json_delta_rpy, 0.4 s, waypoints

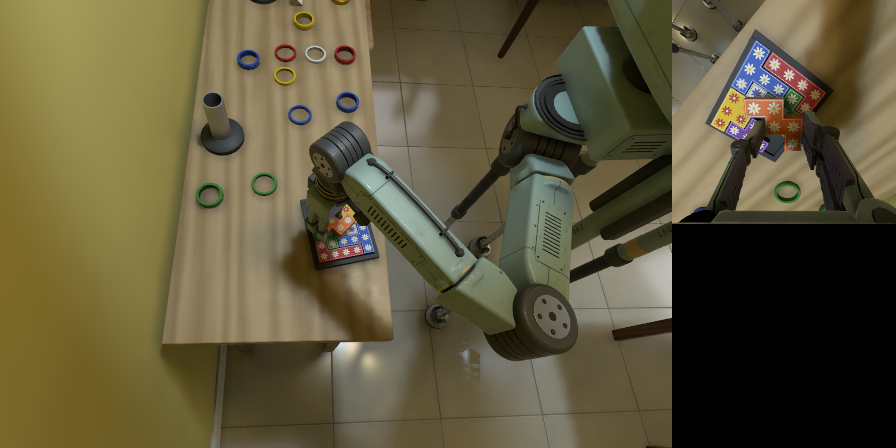R 618 75 72, 0 1 -100, 73 68 0, 46. Base. Camera 699 395 809, -12 -39 -91, -99 9 9

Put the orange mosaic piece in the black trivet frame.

{"arm": {"position": {"x": 9.5, "y": -35.8, "z": -15.5}, "rotation": {"roll": -0.6, "pitch": -0.1, "yaw": -30.0}, "grip": 0.30}, "base": {"forward": -0.1, "left": 0.1, "turn_left": 0.0}}
